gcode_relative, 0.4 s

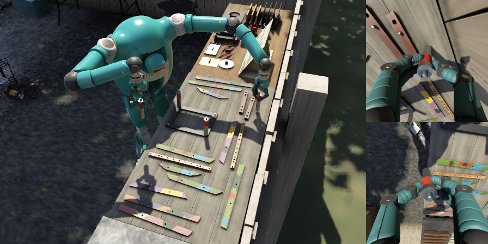R 381 -230 1031, 0 1 -100, 71 70 1, 13, tips 0 -15 144, 12 14 146, -12 16 146. L 545 477 838, 0 0 -100, 99 13 0, 14, tips 0 16 145, 12 -15 146, -12 -16 146. Base. Camera 1601 -770 2134, -61 40 -69, 56 82 -2

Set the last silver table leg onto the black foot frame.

T1 G91 G1 X-10.2 Y31.3 Z-25.8 A-0.1 B0.0 C30.3 S0.0
T2 G91 G1 X-31.9 Y-74.0 Z26.9 A0.2 B0.0 C23.1 S0.0
T2 M100 (thumb) 0.0 -6.9 -4.7
T2 M100 (index) 0.0 5.3 -3.2
T2 M100 (middle) 0.0 5.4 -3.7
